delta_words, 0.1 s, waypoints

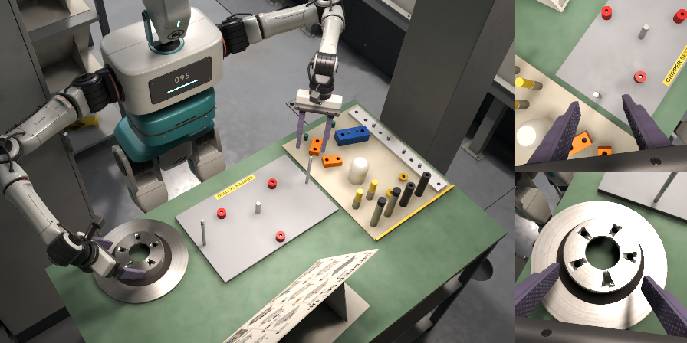R -321 1337 718, 33 87 38, 76 0 -65, 124. L 202 1240 1060, -7 94 -34, -98 0 19, 64. Base. Camera 1414, 3 79 61, 100 -3 0

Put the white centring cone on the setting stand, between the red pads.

R right 1 up 1 away 1 tipaway 0 L right 77 down 6 away 9 tipaway 0 open 6 B500500500
